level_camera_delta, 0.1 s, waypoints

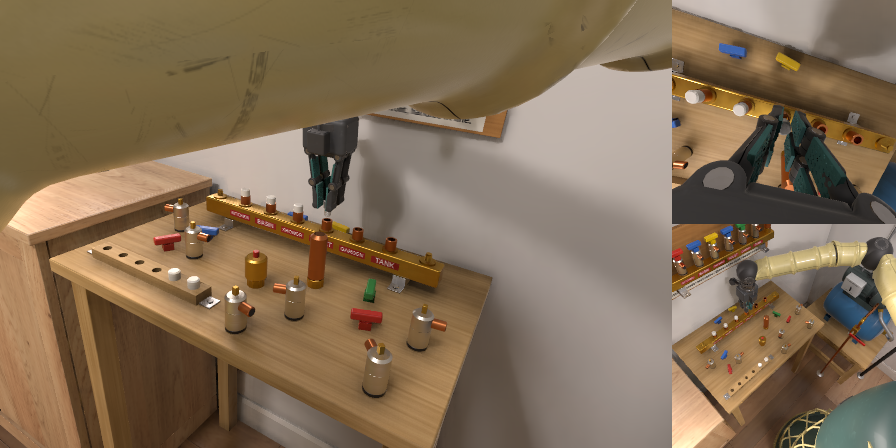R 10 249 687, 6 99 11, 88 0 -47, 14. Camera 1131, 4 40 91, 100 -9 0

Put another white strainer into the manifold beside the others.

R500516500500500500495
